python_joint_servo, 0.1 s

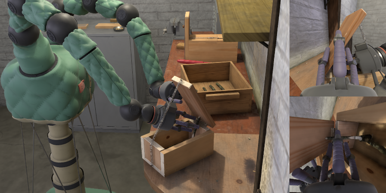R joints 30 31 62 47 99 38 -108, 696 -289 102, 81 41 -42, 6 -77 -64, 39. L joints -16 81 18 60 -42 -75 32, 672 -264 208, 56 -77 30, -79 -39 47, 56. Torso joints 387. Camera 792 -1398 762, -21 87 -44, 98 21 -5
right.servo_j([0.519, 0.545, 1.075, 0.816, 1.730, 0.670, -1.877])
right.gripper.move(0.039)
left.servo_j([-0.279, 1.417, 0.317, 1.044, -0.728, -1.312, 0.552])
left.gripper.move(0.056)
torso.move(0.387)

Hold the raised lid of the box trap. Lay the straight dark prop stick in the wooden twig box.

right.servo_j([0.518, 0.584, 1.052, 0.795, 1.718, 0.671, -1.862])
left.servo_j([-0.285, 1.423, 0.311, 1.034, -0.723, -1.302, 0.557])
